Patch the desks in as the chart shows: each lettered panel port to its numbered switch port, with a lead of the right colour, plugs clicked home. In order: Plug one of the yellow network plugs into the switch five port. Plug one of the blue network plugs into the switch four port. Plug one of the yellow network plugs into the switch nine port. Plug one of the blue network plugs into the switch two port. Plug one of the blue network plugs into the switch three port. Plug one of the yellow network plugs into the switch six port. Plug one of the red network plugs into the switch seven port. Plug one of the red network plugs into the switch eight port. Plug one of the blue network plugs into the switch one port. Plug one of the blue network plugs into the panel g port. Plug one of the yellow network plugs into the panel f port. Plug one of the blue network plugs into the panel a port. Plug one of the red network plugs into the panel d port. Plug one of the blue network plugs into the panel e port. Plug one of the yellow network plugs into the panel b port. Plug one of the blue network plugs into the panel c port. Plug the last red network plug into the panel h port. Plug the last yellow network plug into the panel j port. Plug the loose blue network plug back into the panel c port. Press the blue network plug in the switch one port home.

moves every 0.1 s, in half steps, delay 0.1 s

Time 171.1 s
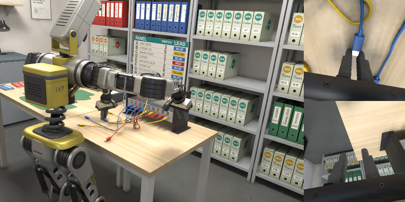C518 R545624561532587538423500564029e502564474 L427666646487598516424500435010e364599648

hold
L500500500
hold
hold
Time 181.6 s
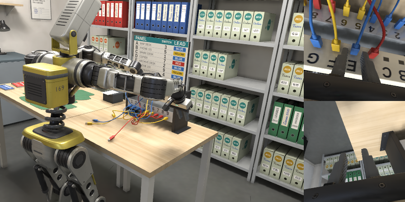C518 R545624561532587538423500564029e502563474 L496616643538581545423500564027e406560631

L426470491495466505500e474460515
L394492506489444505500e463470525
L373514518485428506500e458484532
L369526529485418506500e458498534
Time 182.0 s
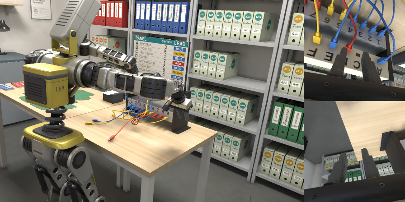C518 R545624561532587538423500564029e502564474 L478612642521584550408501538028e400552635

L376540542484414504500e458514536
L390554554482416500500e456530538
L409566558484424500500e462540533
L432572553488440500500e469544526
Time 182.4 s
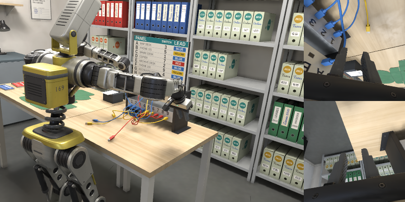C518 R545624561532587538423500564029e502564474 L454621652492590542402501479028e391554643

L455572542492458499500e482540516
L472568530496474499500e487542512
L482562518498486498500e497538506
L489562511500494500500
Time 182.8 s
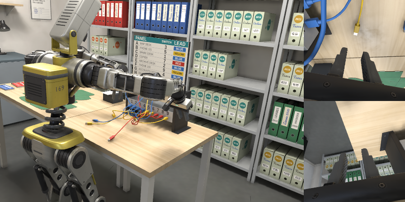C518 R545624561532587538423500564029e502564474 L445636660482592534412500452028e386563647

L493564511500498500500
L495564509
L495562509
L497554506
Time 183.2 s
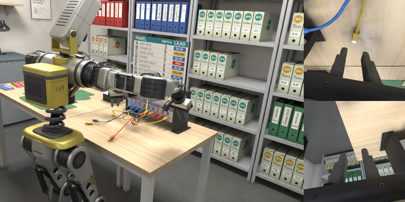C518 R545624561532587538423500564029e502564474 L443649662481592533413500451028e387571647

L499538504
hold
hold
hold
